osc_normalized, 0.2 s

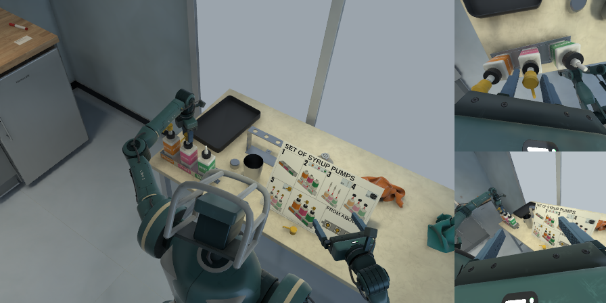R 320 -211 444, 64 73 -23, 75 -67 -3, 110. L 513 514 198, -1 0 -100, -42 -91 0, 43. Base. Camera -378 -313 1420, 55 39 -74, 58 -81 1

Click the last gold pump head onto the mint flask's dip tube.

[0.000, 0.000, 0.000, 0.000, 0.000, 0.000, -1.00, 0.000, -0.014, 0.145, 0.000, 0.000, 0.000, 0.22, 0.000, 0.000, 0.000]
